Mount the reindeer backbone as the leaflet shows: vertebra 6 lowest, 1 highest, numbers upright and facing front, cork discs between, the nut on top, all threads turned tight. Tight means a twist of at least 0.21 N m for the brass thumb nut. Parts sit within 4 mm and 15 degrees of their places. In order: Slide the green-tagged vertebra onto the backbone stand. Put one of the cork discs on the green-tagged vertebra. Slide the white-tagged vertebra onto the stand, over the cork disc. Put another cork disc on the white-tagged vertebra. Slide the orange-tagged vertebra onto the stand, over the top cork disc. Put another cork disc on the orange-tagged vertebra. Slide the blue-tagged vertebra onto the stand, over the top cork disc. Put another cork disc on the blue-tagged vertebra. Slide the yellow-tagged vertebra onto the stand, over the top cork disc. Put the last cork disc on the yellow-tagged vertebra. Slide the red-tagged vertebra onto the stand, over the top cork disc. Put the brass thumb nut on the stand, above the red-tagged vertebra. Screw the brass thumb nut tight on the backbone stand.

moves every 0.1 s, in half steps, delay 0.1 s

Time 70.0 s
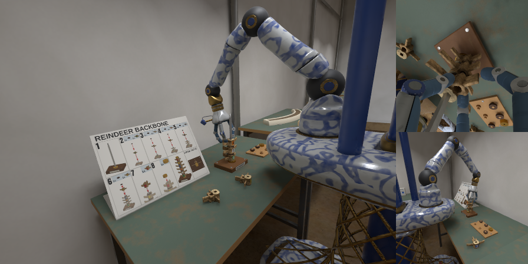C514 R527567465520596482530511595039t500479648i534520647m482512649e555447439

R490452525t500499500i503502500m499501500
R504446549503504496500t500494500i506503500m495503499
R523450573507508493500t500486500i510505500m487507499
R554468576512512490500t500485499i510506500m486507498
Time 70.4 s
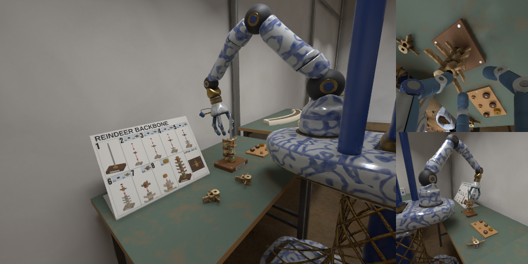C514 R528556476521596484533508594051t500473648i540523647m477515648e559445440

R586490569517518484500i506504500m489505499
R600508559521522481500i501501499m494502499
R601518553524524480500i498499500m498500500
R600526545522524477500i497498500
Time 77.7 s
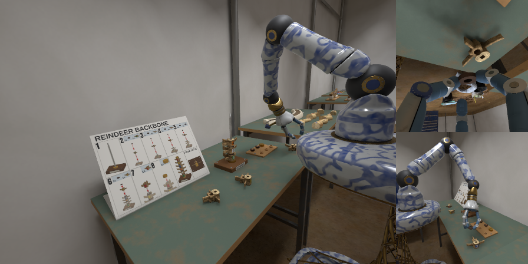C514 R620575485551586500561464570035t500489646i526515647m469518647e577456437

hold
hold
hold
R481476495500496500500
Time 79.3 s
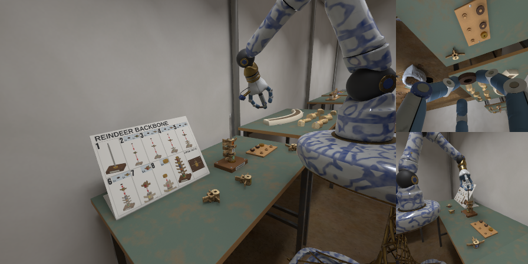C514 R569527469540584537496461592035t500489646i526515647m469518647e595431399

R384484467500464498500
R382498464500468498500
R386506467502472500500
R411506473502480500500
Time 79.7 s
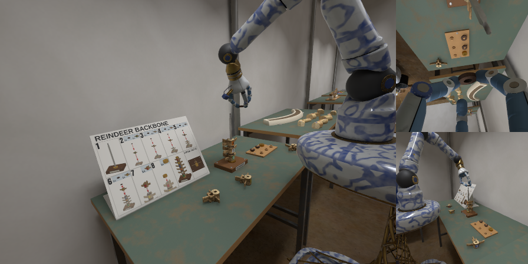C514 R543525462531583546473461588035t500489646i526515647m469518647e586436395

R438506482500488500500
R467504491
R490502498500498502500
hold
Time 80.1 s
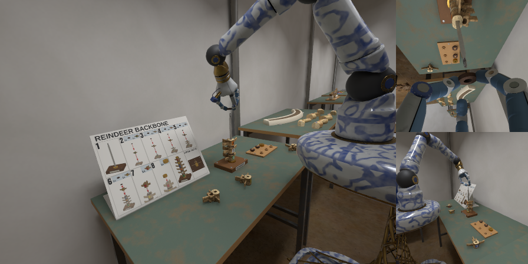C514 R535526459528583548469461586035t500489646i526515647m469518647e581439394

hold
R502512502502498502500
R502526502503498505500
R502528500
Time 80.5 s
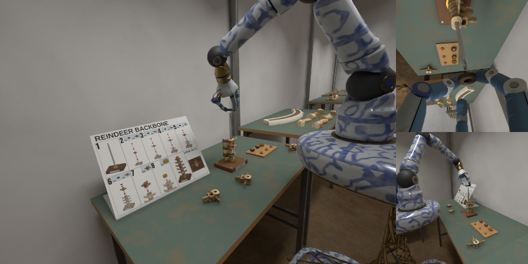C514 R535529460526583549469459586035t500489646i526515647m469518647e581439394

R502526500
R500526500
R500528500
R500536500
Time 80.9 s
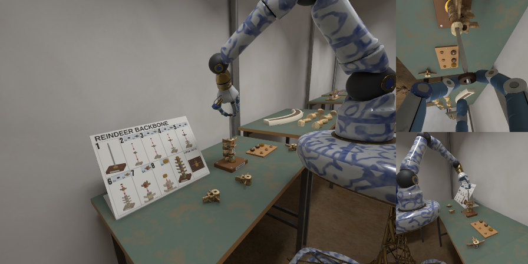C514 R535535460526583549469459586035t500489646i526515647m469518647e579441394

R502550500
R500572500
R500588500
R500584500
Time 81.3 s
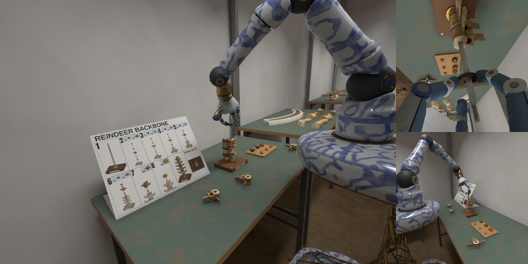C514 R535550460526583549469459586035t500489646i526515647m469518647e571447394

R500570500
R500548500
R500528500
R502512500
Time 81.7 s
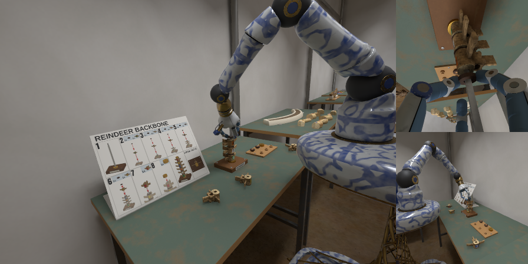C514 R535562460526583549469459586035t500489646i526515647m469518647e565453394

hold
hold
R500498500t500499500i497499499
R499494496t500499500i499500500
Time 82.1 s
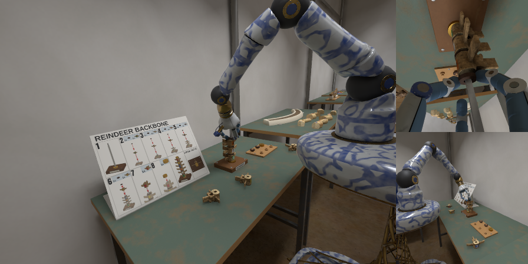C514 R535562460526583549469459586036t500489646i526515648m469518647e565453394

R489478480i501500500
R483464465i501500500m499501500
R504470454496496499500t500498500i502500500m498501500
R536484455492490499500t500486500i505503499m493504500
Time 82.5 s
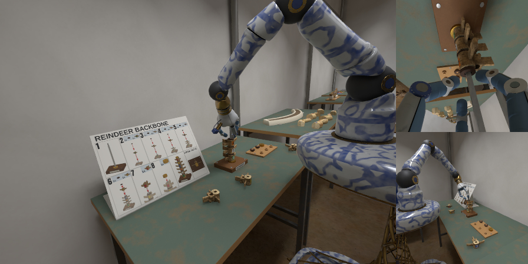C514 R534557453525584549468460586038t500487646i527516648m468518647e569449391

R576504482486482498500t500477500i509505499m489506500
R606520509478474496500t500478500i509505499m489506500
R618526521474470496500i505503500m494504500
R620526522473468493500i501501500m499501500
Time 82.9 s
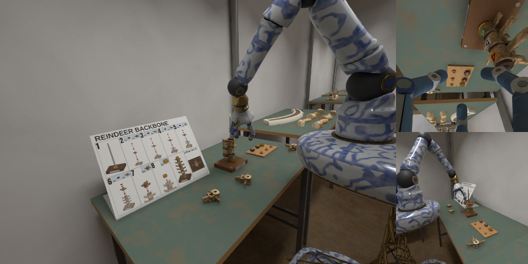C514 R554560453519589541451472583068t500464647i536521647m458524647e581439396

R615526525473466490500i498499500m502499500
R613528531473464490500i497498500m503498500
R609530538474466488500m504498500
R608530546476466486500m504498500
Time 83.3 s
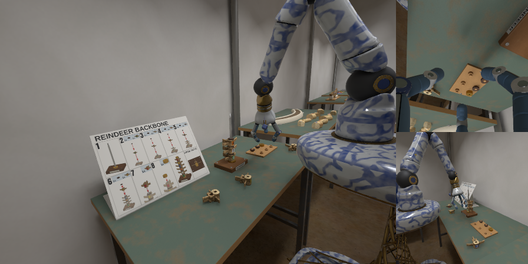C514 R579566459516595527429492570066t500462647i534519647m460523647e590435411

R602532555478466484500m504498500
R601534565480470485500m504497500
R597534575484476485500m504497500
R592534582488480488500
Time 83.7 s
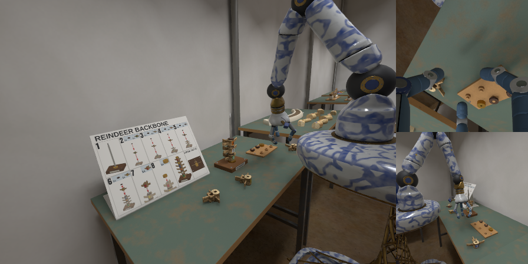C514 R601574473522596517415510552062t500462647i533519647m465520647e596439431

R590534584m502499500
R586532583
R568526568
R547518548
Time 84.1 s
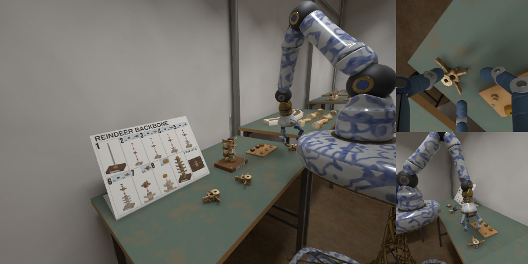C514 R619581490523596515413513548061t500462647i533519647m466519647e604446447

R524508526502500498500
hold
hold
R500500500500500500500
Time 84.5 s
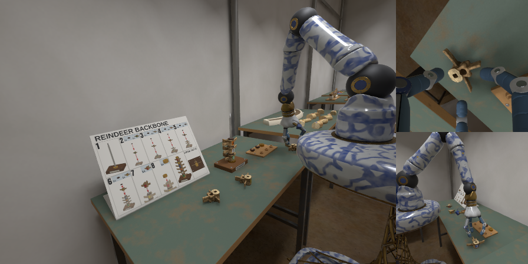C514 R622582493524596516413514548061t500462647i533519647m466519647e605448450

R500500500
hold
hold
hold
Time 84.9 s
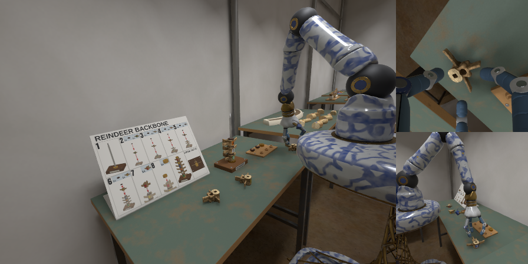C514 R622582493524596516413514548061t500462647i533519647m466519647e606448450

Rt500511500i501501500m511494500
hold
hold
hold
Rt500501500
